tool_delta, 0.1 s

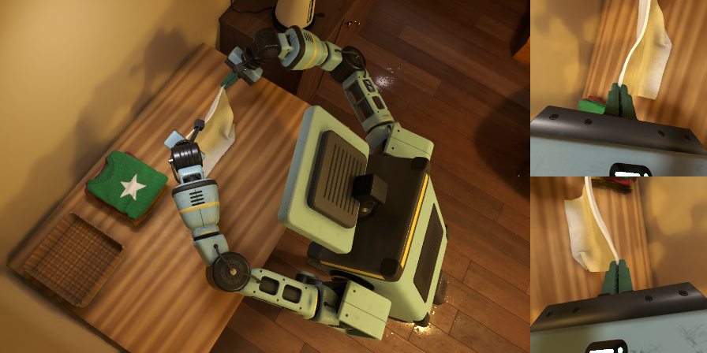R -12 1181 792, -58 80 -17, -77 -46 43, 3. L -133 1181 574, -15 79 59, 77 47 -44, 3. Base. Camera 1412, 9 92 37, 100 -10 0

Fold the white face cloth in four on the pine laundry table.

R490513509498500500501 L497487514501500500497 B500500500
